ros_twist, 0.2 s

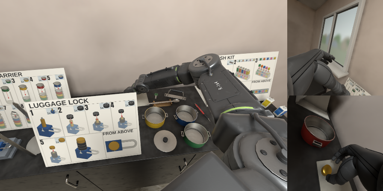R 616 -252 42, 0 0 -100, 93 37 0, 37, tips 12 14 104, 21 64 105, 5 64 105, -8 34 56, -18 33 50. L 339 359 638, 80 -39 -46, -57 -75 -34, 81, tips 13 10 103, 18 -89 104, 3 -89 105, -11 -90 102, -24 -88 86. Base. Head -32 46. Camera 121 -42 636, 59 -37 -72, -53 -85 0

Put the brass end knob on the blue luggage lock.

right_twist: {linear: {x: 0.000, y: 0.000, z: 0.000}, angular: {x: 0.00, y: 0.00, z: 0.00}}
right_gripper: {position: 0.037}
right_thumb: {thumb_x: 0.000, thumb_y: 0.000, thumb_z: 0.000}
right_index: {index_x: 0.000, index_y: 0.000, index_z: 0.000}
right_middle: {middle_x: 0.000, middle_y: 0.000, middle_z: 0.000}
right_ring: {ring_x: 0.000, ring_y: 0.000, ring_z: 0.000}
right_little: {little_x: 0.000, little_y: 0.000, little_z: 0.000}
left_twist: {linear: {x: 0.000, y: 0.000, z: 0.000}, angular: {x: 0.00, y: 0.00, z: 0.00}}
left_gripper: {position: 0.081}
left_thumb: {thumb_x: 0.000, thumb_y: 0.000, thumb_z: 0.000}
left_index: {index_x: 0.000, index_y: 0.000, index_z: 0.000}
left_middle: {middle_x: 0.000, middle_y: 0.000, middle_z: 0.000}
left_ring: {ring_x: 0.000, ring_y: 0.000, ring_z: 0.000}
left_little: {little_x: 0.000, little_y: 0.000, little_z: 0.000}
cmd_vel: {linear: {x: 0.000, y: 0.000}, angular: {z: 0.00}}
head: {pan: 0.00, tilt: 0.00}
